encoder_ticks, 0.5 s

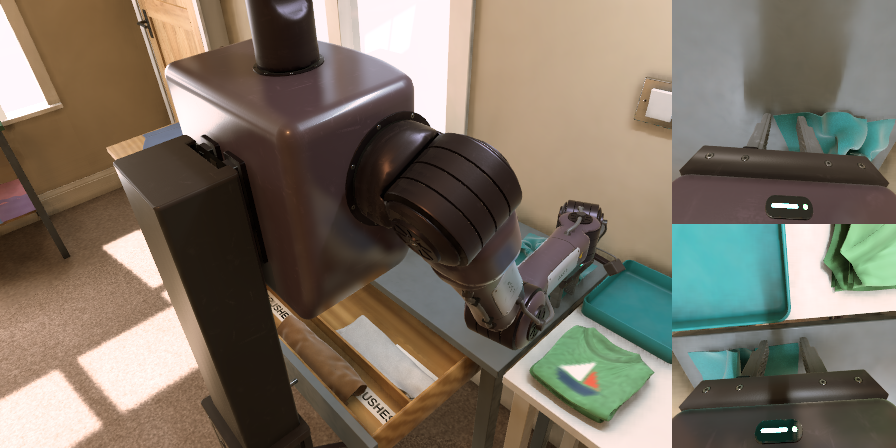R joints 25 -2 -10 58 -14 -81 -66, 569 -132 813, 3 0 -100, -100 0 -3, 44. L joints 31 -3 -25 52 -41 -75 -26, 548 37 813, 5 0 -100, 100 0 5, 36. Torso joints 848. Base. Camera -226 -477 1613, 45 67 -59, 79 -61 -10
2333,2023,1932,2711,1888,1124,1300,44,2403,2016,1761,2637,1586,1192,1747,36,848,0,0,2048

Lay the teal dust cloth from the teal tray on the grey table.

2338,2023,1931,2697,1889,1131,1299,37,2407,2016,1759,2627,1587,1197,1742,30,848,0,0,2048
